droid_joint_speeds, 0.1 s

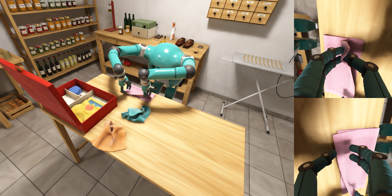R joints 125 47 -85 72 117 -100 -129, 535 -100 43, -34 -1 -94, -94 -3 34, 27, tips 0 -22 145, 12 21 146, -12 21 146. L joints 128 49 -87 81 -58 96 61, 497 78 50, -36 -1 -93, 93 4 -36, 0, tips 0 8 146, 12 -5 147, -12 -6 147. Torso joints 331. Base. Camera 1261 485 714, -68 -37 -63, -51 86 5

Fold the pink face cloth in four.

[0.00, 0.00, 0.00, 0.01, 0.00, 0.00, 0.00, 0.79, 0.000, 0.000, 0.000, 0.000, 0.000, 0.000, 0.000, 0.000, 0.000, -0.09, -0.07, -0.01, -0.19, 0.03, 0.04, -0.15, 1.00, 0.000, 0.000, 0.000, 0.000, 0.000, 0.000, 0.000, 0.000, 0.000, 0.000, 0.000, 0.000, 0.00]
